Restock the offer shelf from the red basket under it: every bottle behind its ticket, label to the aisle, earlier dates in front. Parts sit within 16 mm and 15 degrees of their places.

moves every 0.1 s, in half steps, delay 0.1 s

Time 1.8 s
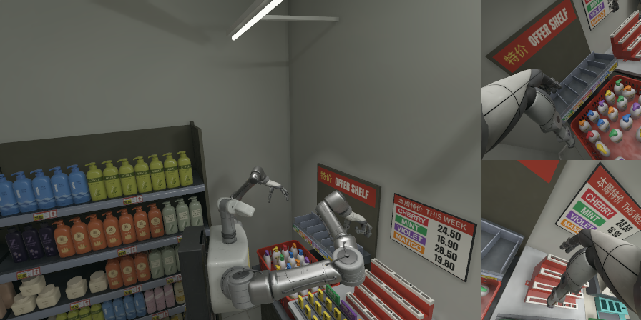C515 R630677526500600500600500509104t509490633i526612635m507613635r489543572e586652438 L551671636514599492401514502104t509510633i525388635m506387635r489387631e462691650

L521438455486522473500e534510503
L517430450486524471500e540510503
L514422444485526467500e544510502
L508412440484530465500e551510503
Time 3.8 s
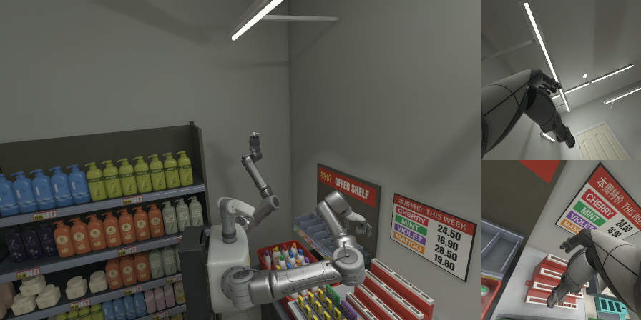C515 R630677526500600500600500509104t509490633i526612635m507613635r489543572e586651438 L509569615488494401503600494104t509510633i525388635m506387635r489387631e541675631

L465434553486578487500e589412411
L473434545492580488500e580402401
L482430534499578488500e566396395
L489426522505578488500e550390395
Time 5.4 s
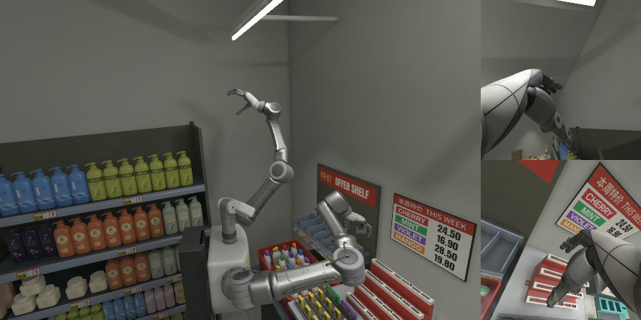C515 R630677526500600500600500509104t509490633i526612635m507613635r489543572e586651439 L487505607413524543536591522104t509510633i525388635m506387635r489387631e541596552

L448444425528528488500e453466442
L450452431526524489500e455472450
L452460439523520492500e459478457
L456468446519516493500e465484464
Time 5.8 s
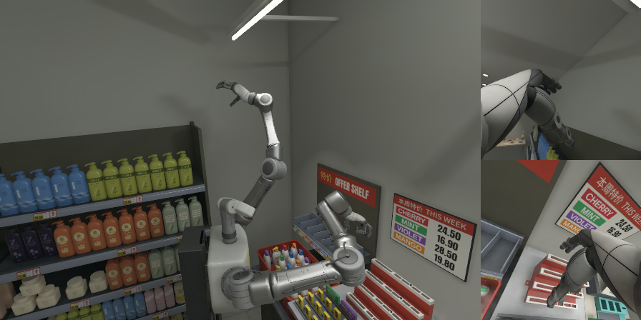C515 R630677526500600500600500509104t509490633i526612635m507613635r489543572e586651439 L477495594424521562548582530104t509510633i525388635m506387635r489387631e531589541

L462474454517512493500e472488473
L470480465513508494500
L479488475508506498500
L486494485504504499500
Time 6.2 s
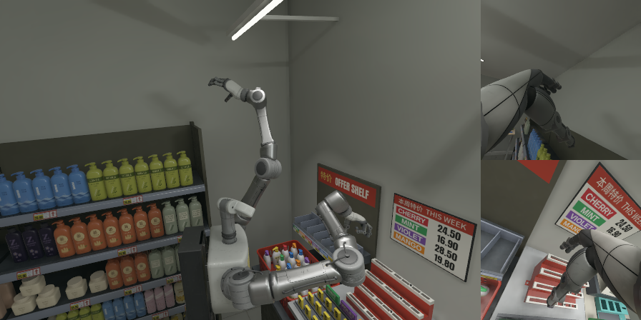C515 R630677526500600500600500509104t509490633i526612635m507613635r489543572e586651439 L471490586430518569553577534104t509510633i525388635m506387635r489387631e525587536

hold
L496498499
hold
hold
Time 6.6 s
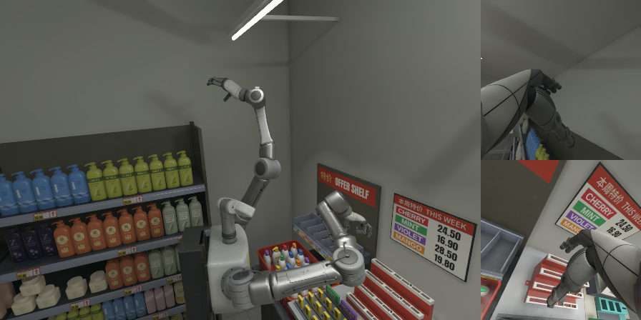C515 R630677526500600500600500509104t509490633i526612635m507613635r489543572e586651439 L471490586430518570554577534104t509510633i525388635m506387635r489387631e525586535

hold
hold
L495498497
L493498496
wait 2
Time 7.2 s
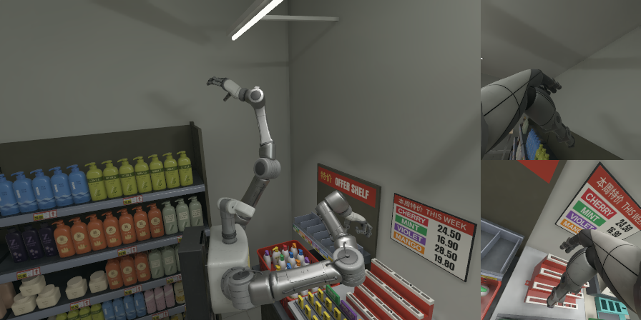C515 R630677526500600500600500509104t509490633i526612635m507613635r489543572e586651439 L470490586430518570554577534104t509510633i525388635m506387635r489387631e524586535

hold
hold
R498496499 L498498499
R498488499e501492502 L498490499e505492503
R498474499e501478502 L496476499e504478501
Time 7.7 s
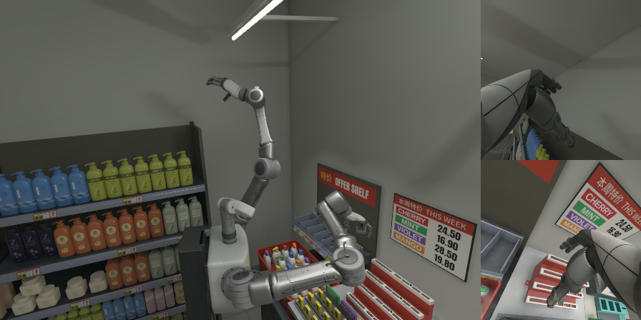C515 R630676526500600500600500509104t509490633i526612635m507613635r489543572e586651439 L470489586430518570554577534104t509510633i525388635m506387635r489387631e524586536

R498460499e501466502 L494462500e504464501
R496450499e501458502 L493452498e499454504
R496444499e499452502 L495444497e492450510
R498448499e499454502 L498448499e496454507
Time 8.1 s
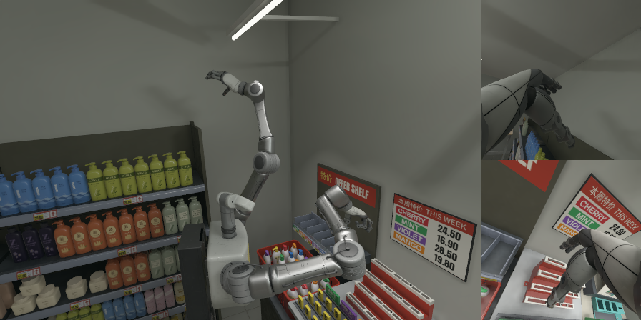C515 R630666526500600500600500509104t509490633i526612635m507613635r489543572e586642439 L470480585430518570554577534104t509510633i525388635m506387635r489387631e523576536

R498454499e501460502 L498456501e503458503
R498460501e501462502 L498458499e506462500
R500458500e501460502 L499456496502500499500e504460501
R498456499e501460502 L497456497e504460501
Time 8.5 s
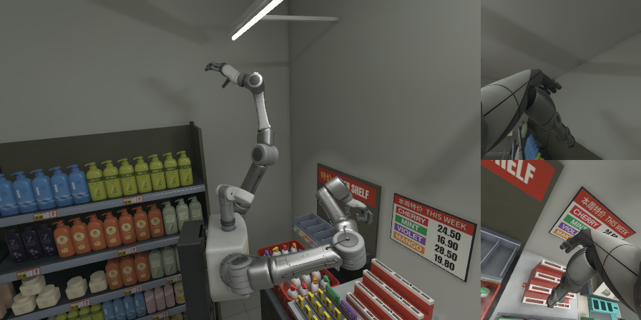C515 R630657526500600500600500509104t509490633i526612635m507613635r489543572e586633439 L470470586430518570554577534104t509510633i525388635m506387635r489387631e522567537

R496456499e500460500 L496458499e506460500
R496456499e500460500 L494458500e506460500
R498456499e500460500 L496458499e506460500
R499456498e501462502 L497458497e506460500
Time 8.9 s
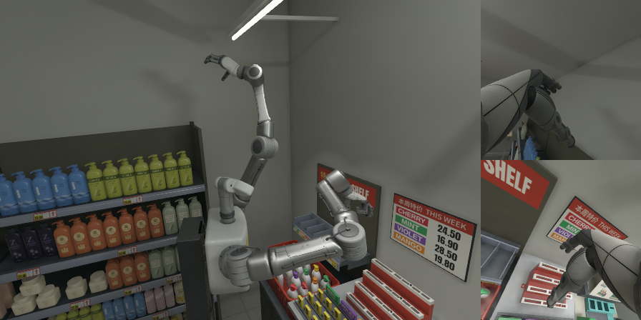C515 R630648526500600500600500509104t509490633i526612635m507613635r489543572e586624439 L470462586431518570554577535104t509510633i525388635m506387635r489387631e523558537

R499458498e501462502 L497458497e506460500
R498464499e502464499 L498464499e511464495
R496474499e501472498 L496476499e516474491
Le513488494
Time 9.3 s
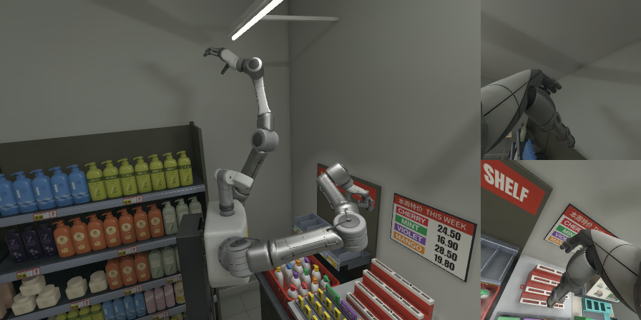C515 R630641526500600500600500509104t509490633i526612635m507613635r489543572e586616439 L470455586430518570554577535104t509510633i525388635m506387635r489387631e524551536

L497496497
hold
L496498499
hold
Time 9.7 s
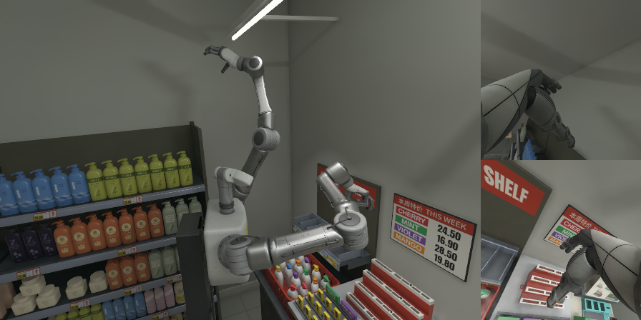C515 R630641526500600500600500509104t509490633i526612635m507613635r489543572e586616439 L471454586430517570554577535104t509510633i525388635m506387635r489387631e524551535

B500500501
B499501506
B498503515
B497504526
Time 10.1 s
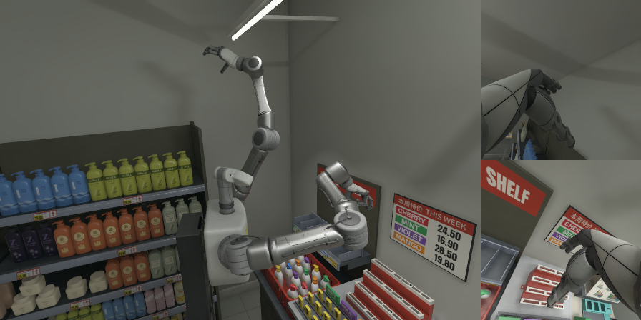C515 R629641529500600500599500511104t509490633i526612635m507613635r489543572e587616442 L469454585429517568553577536104t509510633i525388635m506387635r489387631e523551537

B495506537
B494508547
B493509555
B492510563
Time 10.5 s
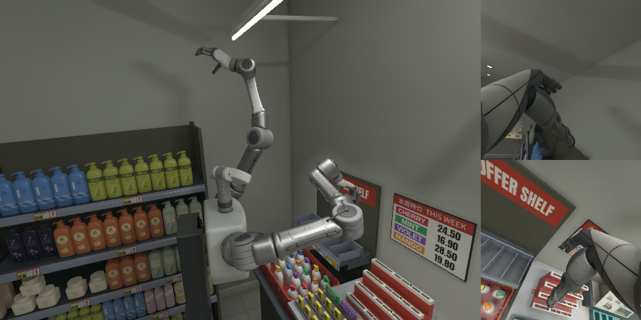C515 R620641553500600500597500524104t509490633i526612635m507613635r489543572e590616460 L454454588421517559548577542104t509510633i525388635m506387635r489387631e515551547

B490511569
B490512575
B489512579
B489513583
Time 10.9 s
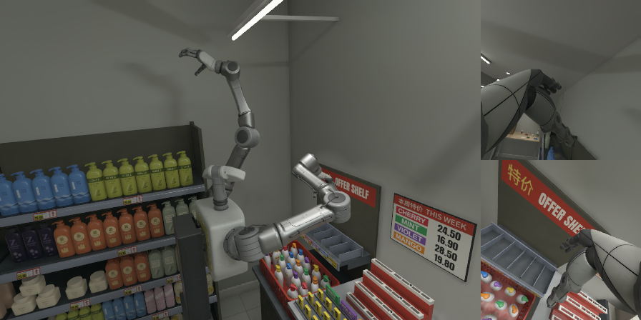C515 R600641589500600500590500544104t509490633i526612635m507613635r489543572e589616492 L429454588410518541538577552104t509510633i525388635m506387635r489387631e498551560

B488513584
B489513583
B489513581
B489513579
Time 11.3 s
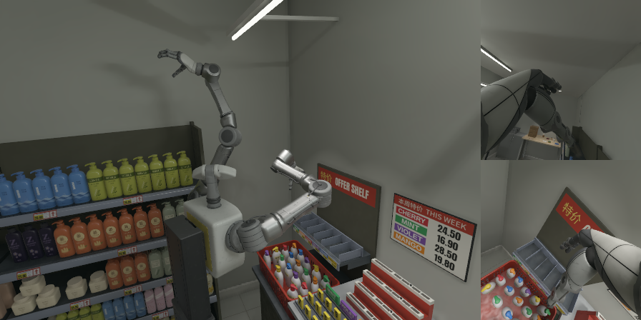C515 R568641624500600499577500564104t509490633i526612635m507613635r489543572e581616527 L402454583403518518525577559104t509510633i525388635m506387635r489387631e475551571

R501498496 B490512575
B491511569
B492510561
B492508553
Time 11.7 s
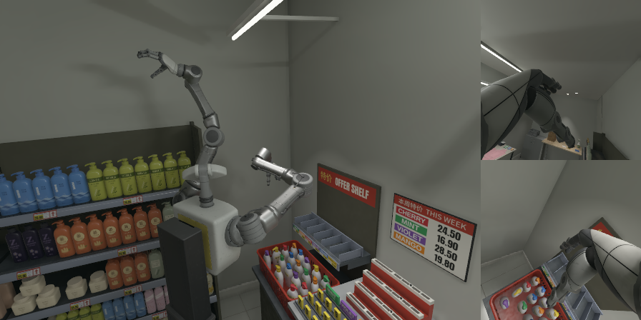C515 R535641646500600499562500578104t509490633i526612635m507613635r489543572e567616554 L381454573402518498512577563104t509510633i525388635m506387635r489387631e455551576

B494507545
B496506535
B497504525
B498502514
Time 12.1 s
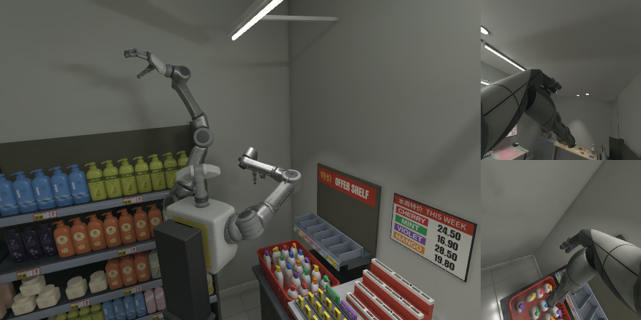C515 R516641655500600500553500585104t509490633i526612635m507613635r489543572e558616567 L371454565402518487506577564104t509510633i525388635m506387635r489387631e444551577

hold
hold
hold
hold
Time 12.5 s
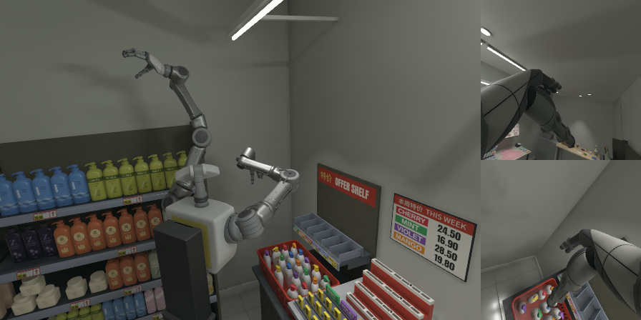C515 R515641656500600500552500585104t509490633i526612635m507613635r489543572e557616568 L371454564402517487505577564104t509510633i525388635m506387635r489387631e443551577

hold
hold
hold
hold
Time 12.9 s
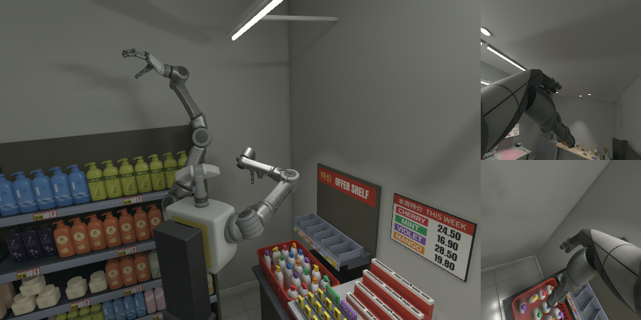C515 R514641655500600500552500585104t509490633i526612635m507613635r489543572e557616568 L370454564402518487505577564104t509510633i525388635m506387635r489387631e443551577

hold
hold
R498498501502496499500
R498498507505490496500
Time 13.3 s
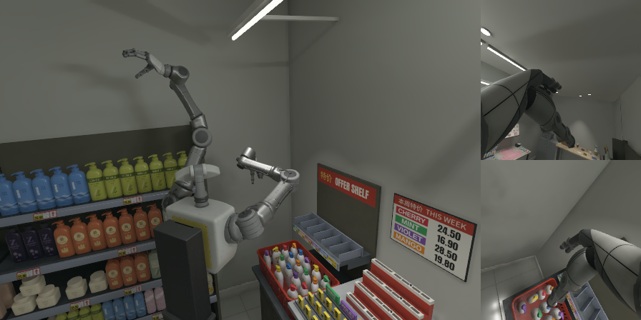C515 R515641656500600500552500586104t509490633i526612635m507613635r489543572e558616568 L371454564402517487505577564104t509510633i525388635m506387635r489387631e443551577

R500500515510484493500
R498500523514478492500
R498500530519470486500
R496498532524462481500
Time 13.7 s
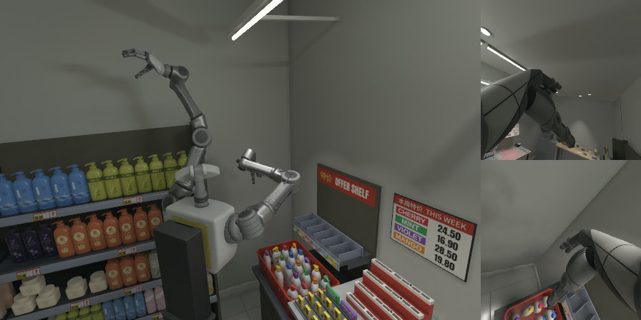C515 R514641661506599510537488592104t509490633i526612635m507613635r489543572e559618568 L371454564402518487505577564104t509510633i525388635m506387635r489387631e443551577

R493496533527454476500
R487492535531448471500
R480490534537442461500
R475482530541434447500
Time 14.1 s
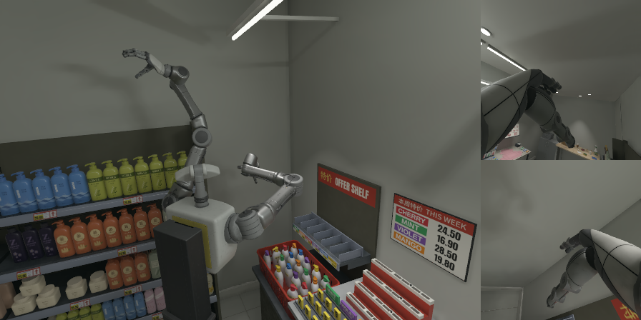C515 R513639670520592535497465594104t509490633i526612635m507613635r489543572e563623565 L371454564402518487505577564104t509510633i525388635m506387635r489387631e443551577

R471472523547430429500
R467458515552430411500
R462450504558432395500
R456450491561436382500e521502480
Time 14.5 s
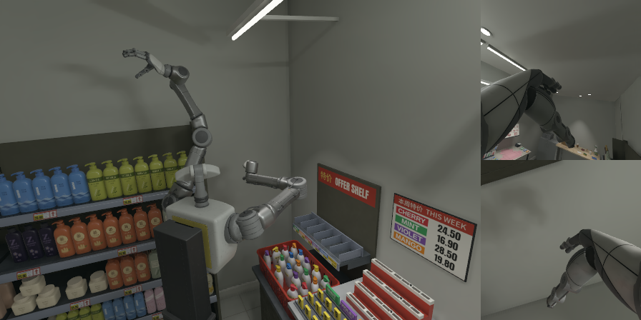C515 R507630676538552576431461561104t509490633i526612635m507613635r489543572e568624561 L371454564402518487505577564104t509510633i525388635m506387635r489387631e443551577

R444464476562438371500e519498480
R431484461564438362500e517494481
R423512447564438356500e519490478
R423546432565436351500
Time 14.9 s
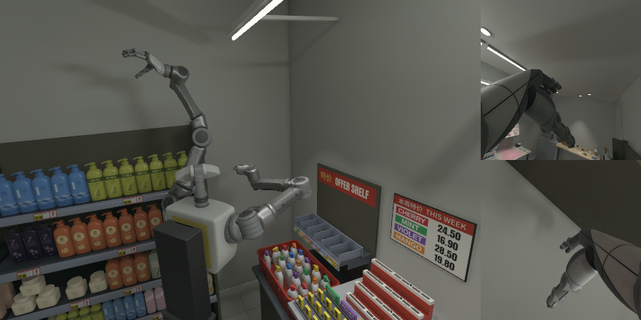C515 R492623670513481597407531519104t509490633i526612635m507613635r489543572e571622557 L371454564402518487505577564104t509510633i525388635m506387635r489387631e443551577

R428584418562432350500
R443622408559430353500
R468654401555426354500
R500678396549422356500
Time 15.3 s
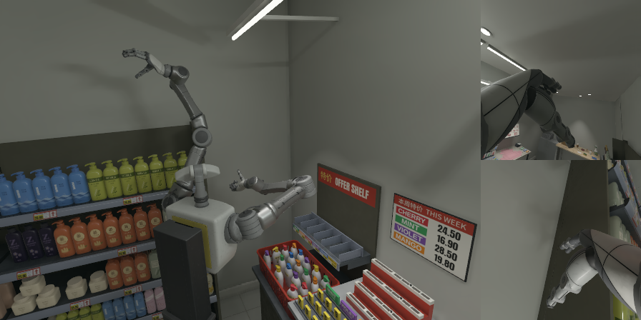C515 R477647651436470571473595516104t509490633i526612635m507613635r489543572e575619552 L371454564402517487505577564104t509510633i525388635m506387635r489387631e443551577

R537690394542420360500
R575692396534418366500
R610684401522418371500
R638670406514420378500e511490480
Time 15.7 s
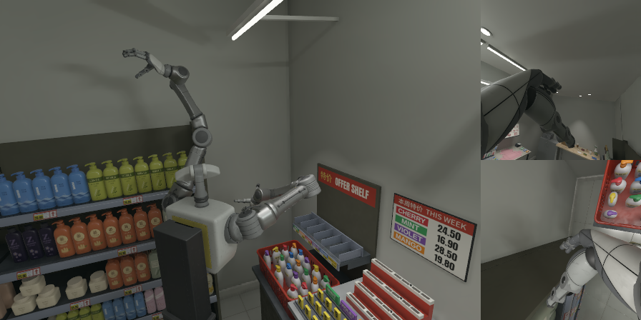C515 R490689628410538522544576547104t509490633i526612635m506613635r489543572e578617547 L371454564402517487505577564104t509510633i525388635m506387635r489387631e443551577

R659644415504424387500e511490480
R672616423496430395500e508492483
R674588433492436403500e506490486
R666562441488444412500e505492488
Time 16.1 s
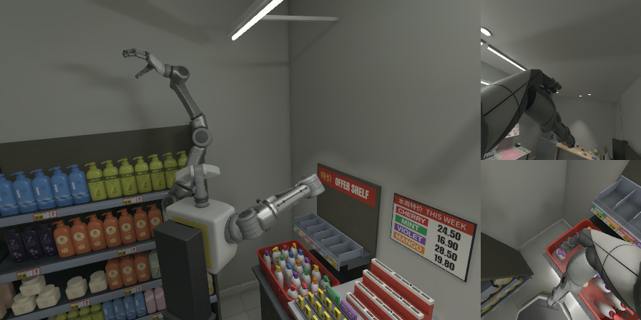C515 R526717610458590486555537575104t509490633i526612635m506613635r489543572e581615542 L371454564402517487505577564104t509510633i525388635m506387635r489387631e443551577

R654540449484452421500e504492491
R636522458483460432500e502492493
R616508468485468444500e501494496
R593500474486476456500e499494498
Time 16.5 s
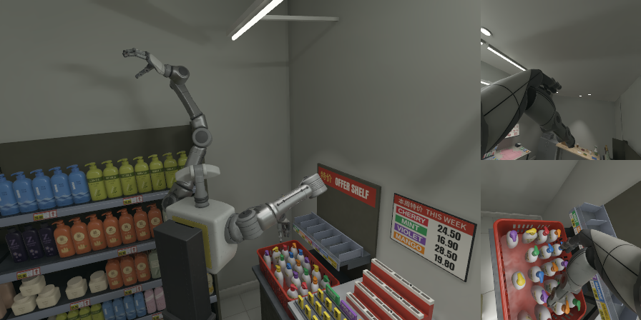C515 R558723600510595471545522587104t509490633i526612635m506613635r489543572e582613539 L371454564402517487505577564104t509510633i525388635m506387635r489387631e443551577

R567496481488482466500e500498500
R542494488494488477500
R519496493497494488500
R503496497
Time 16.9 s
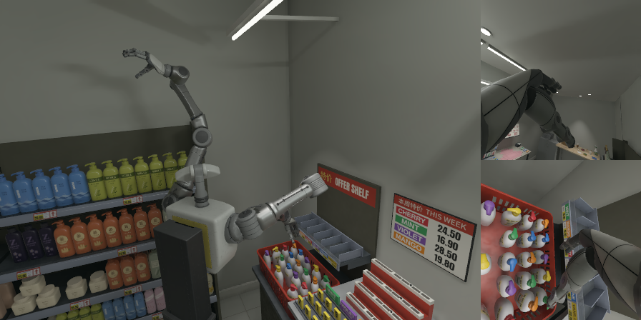C515 R569723597528590468540520590104t509490633i526612635m506613635r489543572e582613538 L371454564402517487505577564104t509510633i525388635m506387635r489387631e444551577

R498498499499500498500
hold
hold
hold
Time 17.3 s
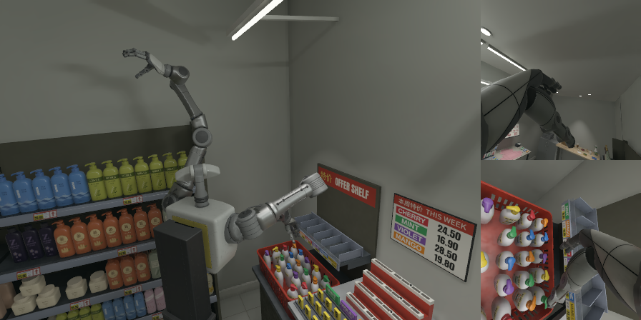C515 R569723597529590467540519590104t509490633i526612635m506613635r489543572e582612538 L371454564402517487505577564104t509510633i525388635m506387635r489387631e444551577

hold
R498496499
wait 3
R505508486504510501500t501505501i500496501m500496500
R513520473509520504500t501509501i500493501m500493500
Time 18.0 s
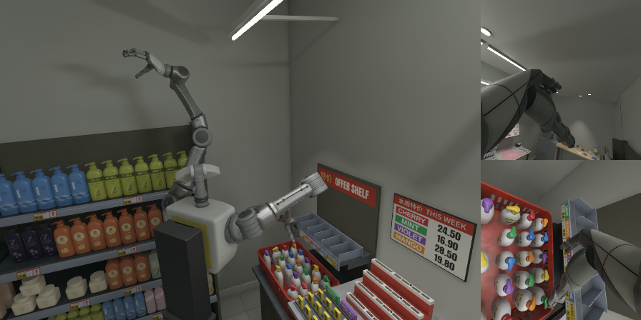C515 R569722597529590468540519589104t509490633i526612635m506613635r489543572e582613538 L371454564402517487505577564104t509510633i525388635m506387635r489387631e444551577

R528536457514532506500t502511500i500490500m500490500
R537546446517540508500t502510500i500490500m500490500
R543556438521546507500t502509500i500491499m500489500
R544560434524550506500t502510500i500491500m500489500
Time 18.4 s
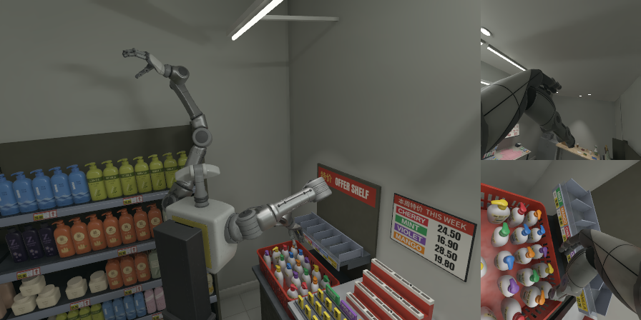C515 R575731588517594472561513579081t511503634i526600636m506601635r489543572e588620529 L371454564402517487505577564104t509510633i525388635m506387635r489387631e443551577

R543564430526552503500t502511500i500490500m500489500
R541564431525552501500t502511500i500489500m500489500
R538562434524548497500t502510500i500489500m500489500
R533560439522544496500t502509500i500489500m500489500
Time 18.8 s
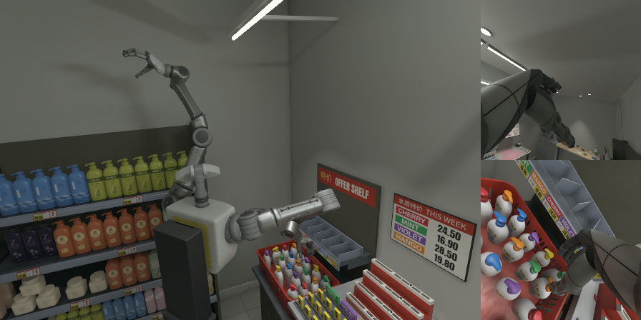C515 R584745574506599485585502552055t513516634i526587636m506587635r489543572e593632518 L371454564402517487505577564104t509510633i525388635m506387635r489387631e443551577

R527554449520538497500t500499500i500499500m500499500
R519548457515530496500t500508499i499495499m500496499r500500498
R512538468511522495500t500499500i500498500m500498500r500500499
R504530478507516496500t500503500i500495500m500495500
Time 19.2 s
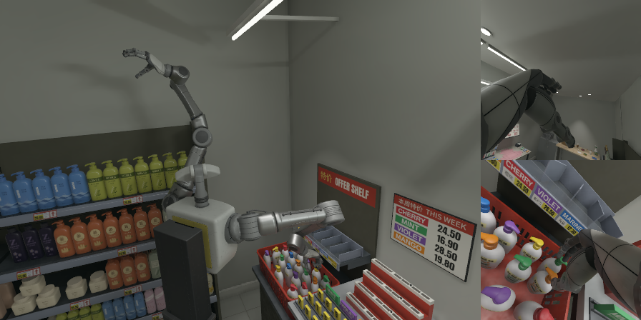C515 R589756565506600496595495529041t514523634i525580635m506580635r489543571e595642514 L371454564402517487505577564104t509510633i525388635m506387635r489387631e443551577

R501520487506510498500t500502500i500499500m500499500
R498512492504506499500t501516497i499493499m500494498r500501498
Rt500500501i500499500m500499500r500500501
Rt499499500
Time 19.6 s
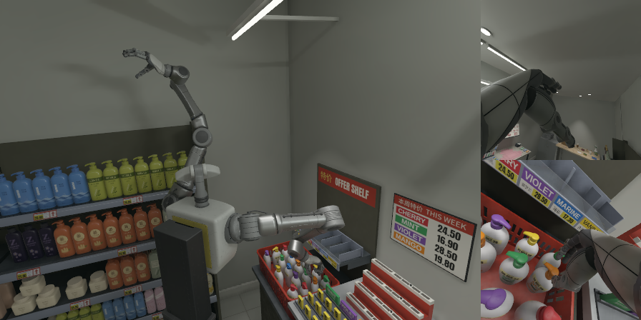C515 R590761562507600500597493522028t515531633i525574635m506575634r489544570e595645513 L371454564402517487505577564104t509510633i525388635m506387635r489387631e443551577

R498498499t499494501
hold
R499500498
R500514494501504498500
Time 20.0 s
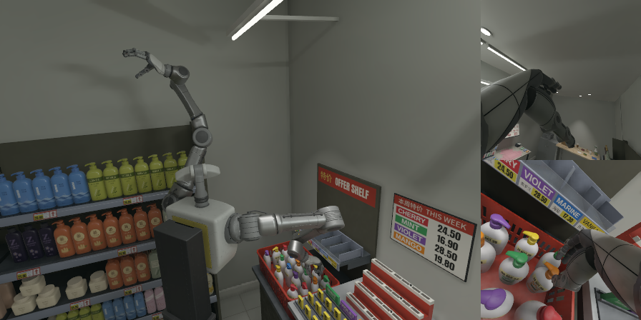C515 R590761562508600500597493522034t514526634i525576635m506576635r489543572e595646513 L371454564402517487505577564104t509510633i525388635m506387635r489387631e443551577

R500530492503508497500
R498540492504508499500
R499540496t500501500i500499500m500499500
R499532498502502499500t501504500i500495500m500495500e494524514
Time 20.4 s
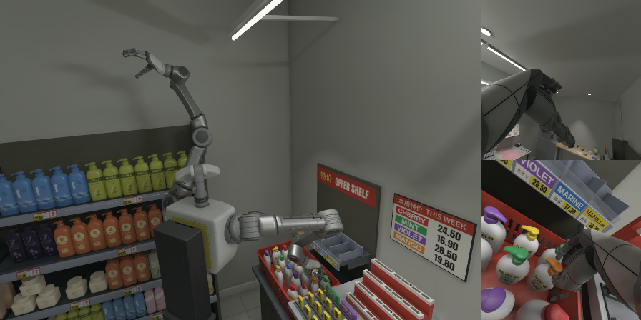C515 R591768561508600501598492518034t514526634i525576635m506576635r489543572e594652514 L371454564402517487505577564104t509510633i525388635m506387635r489387631e443551577

R498524499t501508500i500492500m500492500
R498514501t502510500i500490500m500490500
R498508501t500502500i500499500m500499500r500500499
Rt500507498i499497498m500499498r500501497
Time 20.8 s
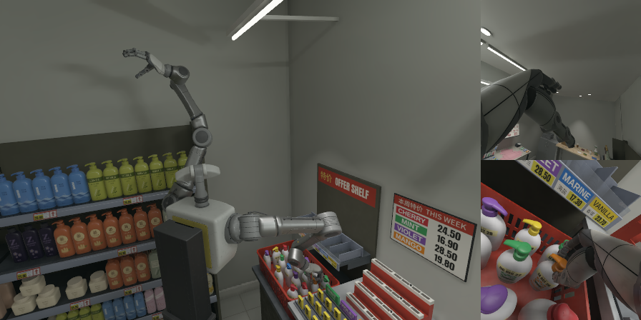C515 R591772561509600502598491517020t515532634i526569636m506568636r489543572e593655516 L371454564402517487505577564104t509510633i525388635m506387635r489387631e443551577

Rt501515495i499494497m500495497r501500497
Rt501519493i499490496m500492496r500500497
R498496499t501518494m500492497r500500497
R498486499t501519494i498488497m500490497r500500497
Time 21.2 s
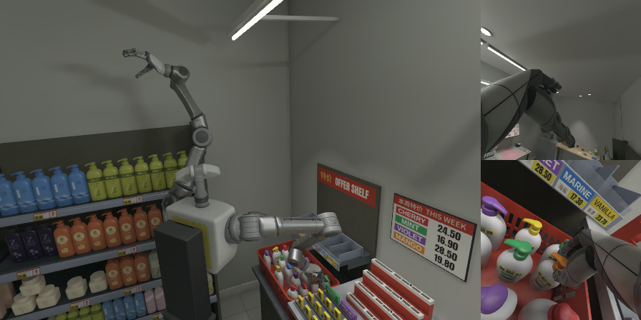C515 R591773561508600502598491517018t516535633i526569635m507568634r489543568e593655516 L371454564402517487505577564104t509510633i525388635m506387635r489387631e443551577

R498474501t501519494r500500497
R498470501t501520494r500501497
R498478501t501520493r500501497
R499486498t501521493r500501497
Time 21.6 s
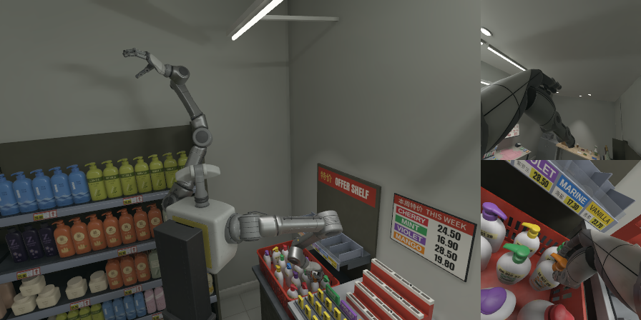C515 R591769561509600502598491517018t516534634i526568635m507568635r489544564e594652515 L371454564402517487505577564104t509510633i525388635m506387635r489387631e443551577

Rt501521493r500501497
R498494499t501521493
Rt501521493r500501499
R496492501t501520493r500501499
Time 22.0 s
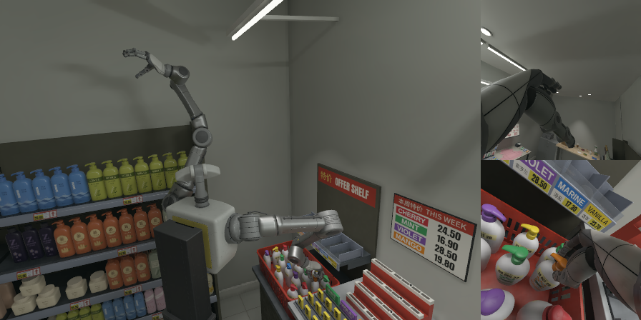C515 R591768561508600502598491517018t516534634i526568635m507568635r489545561e594652515 L371454564402517487505577564104t509510633i525388635m506387635r489387631e443551577

R499472502498500501500t501520493
R502448506498498501500t501520493
R505414517496494501500t501520493
R508392529494492502500t501521493
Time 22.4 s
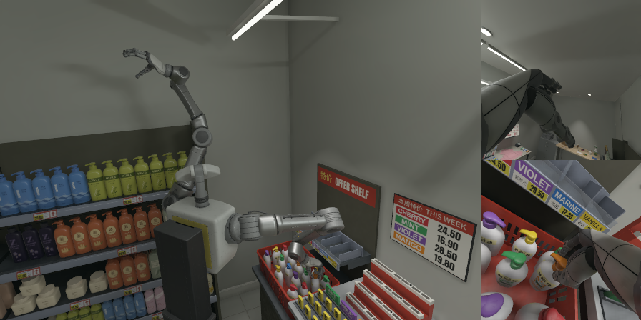C515 R592759562508600500598492519018t516534634i526568635m507568635r489546560e595644513 L371454564402517487505577564104t509510633i525388635m506387635r489387631e443551577

R509378549497492503500t501521493
R506378565500490506500t501520493
R503382578502490508500t501520493e494426500
R499390587504490507500t501520493e489436513
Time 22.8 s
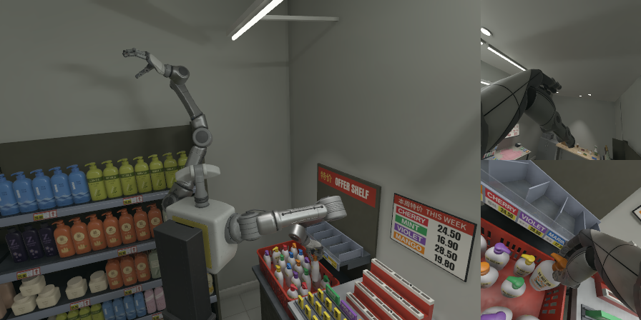C515 R593735575504600500597496526018t516534634i526568635m507568635r489546560e595627510 L371454564402517487505577564104t509510633i525388635m506387635r489387631e443551577

R497398594507490509500t501520493
R492402598507488510500t501521493
R492406600509490510500t501520493
R493408602509490510500t501520493
